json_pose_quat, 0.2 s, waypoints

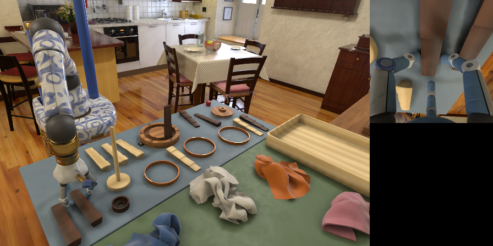R 536 -162 17, -4 -1 -100, -36 -93 2, 61, tips 0 -32 147, 20 17 148, -50 29 146. Base. Camera 1155 -274 598, -65 59 -49, 66 75 4
{"arm": {"position": [0.536, -0.162, 0.017], "rotation": [0.009, 0.983, -0.184, -0.019], "gripper": 0.061, "thumb": [0.000, -0.032, 0.147], "index": [0.020, 0.017, 0.148], "middle": [-0.050, 0.029, 0.146]}, "base": [0.000, 0.000, 0.000]}

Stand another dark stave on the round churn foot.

{"arm": {"position": [0.535, -0.163, 0.015], "rotation": [0.008, 0.983, -0.184, -0.023], "gripper": 0.060, "thumb": [0.000, -0.033, 0.147], "index": [0.017, 0.017, 0.149]}, "base": [0.001, 0.000, 0.000]}
